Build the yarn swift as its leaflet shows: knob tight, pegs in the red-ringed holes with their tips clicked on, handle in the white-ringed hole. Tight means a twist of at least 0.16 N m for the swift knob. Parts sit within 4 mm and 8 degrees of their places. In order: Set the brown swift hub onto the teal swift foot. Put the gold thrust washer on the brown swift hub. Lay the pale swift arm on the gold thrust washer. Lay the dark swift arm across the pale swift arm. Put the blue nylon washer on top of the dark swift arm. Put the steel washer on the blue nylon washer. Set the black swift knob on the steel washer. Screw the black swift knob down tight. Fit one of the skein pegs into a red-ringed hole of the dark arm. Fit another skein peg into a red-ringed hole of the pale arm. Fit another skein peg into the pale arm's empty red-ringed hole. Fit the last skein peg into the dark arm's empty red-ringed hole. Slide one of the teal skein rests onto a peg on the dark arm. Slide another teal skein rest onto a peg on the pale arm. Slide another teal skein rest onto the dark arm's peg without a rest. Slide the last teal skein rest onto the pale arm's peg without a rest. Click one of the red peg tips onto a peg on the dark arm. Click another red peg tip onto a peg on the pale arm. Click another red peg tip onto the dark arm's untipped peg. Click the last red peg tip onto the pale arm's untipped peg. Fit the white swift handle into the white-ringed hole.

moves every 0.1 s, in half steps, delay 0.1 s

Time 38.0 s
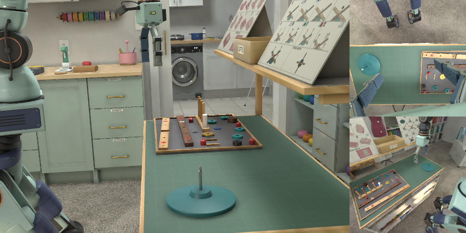C512 R482532575500600500468500595138e405427554

hold
B502502496
B507508487
B514516476
B521524465
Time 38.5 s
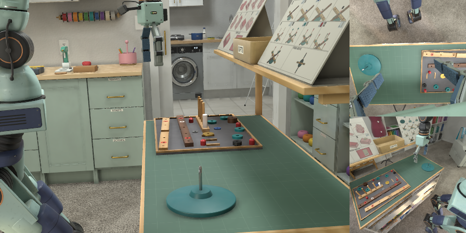C512 R484532575500600500472499596138e406427557

B525528458
B528530454
B527529456
B524527459
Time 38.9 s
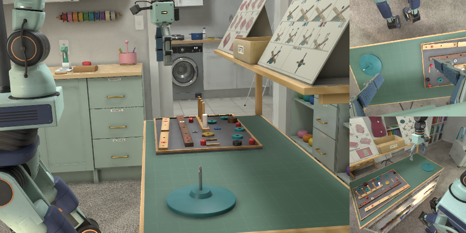C512 R493532576500600500483500598138e412427566

B519522467
B512514479
B505505491
hold
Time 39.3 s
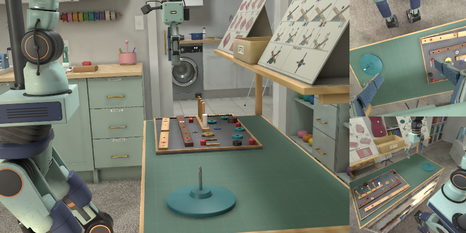C512 R500532576499600500491500600138e420427574

hold
hold
hold
hold
hold
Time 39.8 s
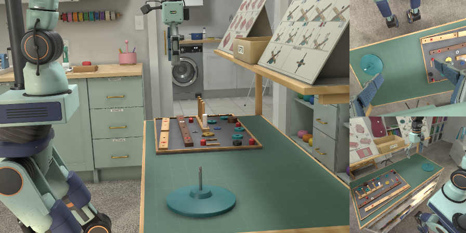C512 R500532576500600500491500600138e420427574

R500506500
R500516500e500516500
R500530500e500532500
R500540500e500542500
R500548500e502542499
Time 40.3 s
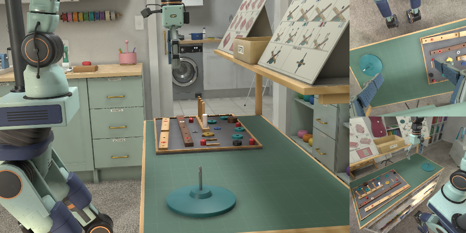C512 R500537576500600500491500600138e420432574

R500550500e504542500
R500544500e503540501
R500542500e500540500
R500538500e498540501
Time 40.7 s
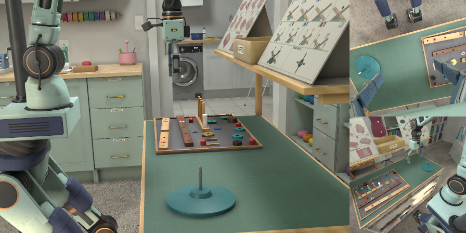C512 R500546576499600500491500600138e420439574

R500538500e500540500
R500538500e500540500
R500540500e500540500
R500540500e500540500
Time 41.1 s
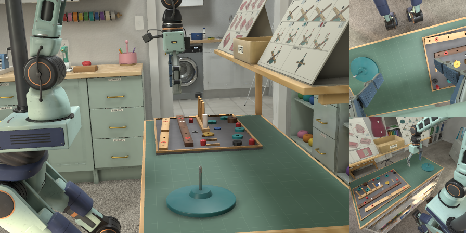C512 R500555576500600500491500600138e420448574

R500538500e500540500
R500538500e500540500
R500540500e500542500
R500540500e500542500
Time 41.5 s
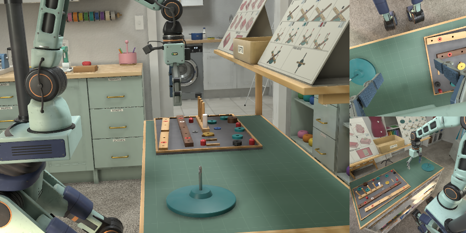C512 R500564576500600500491500600138e420459574

R500542500e500542500
R500538500e498542501
R500528500e496540500
R500516500e496526500
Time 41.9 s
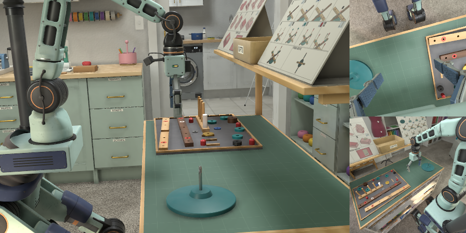C512 R500572576500600500491500600138e420466574

hold
hold
hold
hold
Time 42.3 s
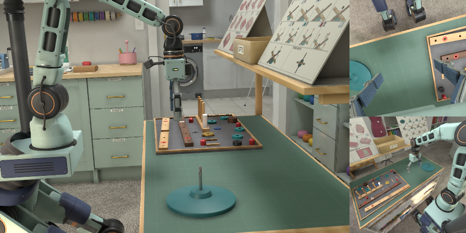C512 R500574576500600500491500600138e420469574

hold
R503498510500504500500
R507500523500510500500
R515518546499520503500
R522538565500530504494
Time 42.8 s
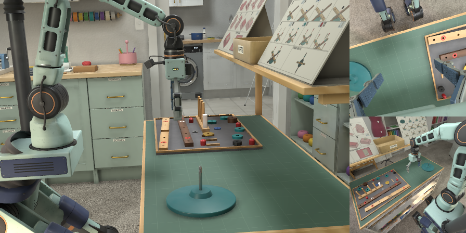C512 R501574579499600500497500600138e422469575

R527546571501534506500
R528544569501536506490
R529540561502536508500
R527536558505536509493
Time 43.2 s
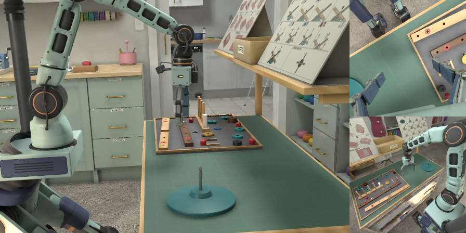C512 R506583594494600501523501597126e436474579

R526530552505536509500
R526526547505536509493
R529522544507534510500
R528518542507536510492
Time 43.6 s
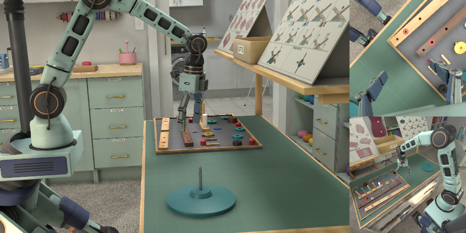C512 R511589604488599505545501589115e444479583

R527514540509534509500
R526512538510534511491
R530512536512536510500
R530510536511534508492
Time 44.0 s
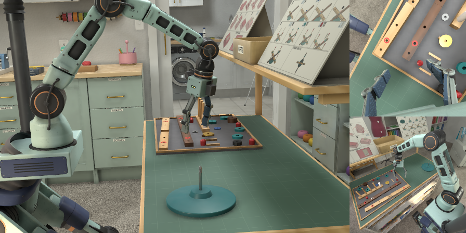C512 R518593614482597516569501572100e455486585

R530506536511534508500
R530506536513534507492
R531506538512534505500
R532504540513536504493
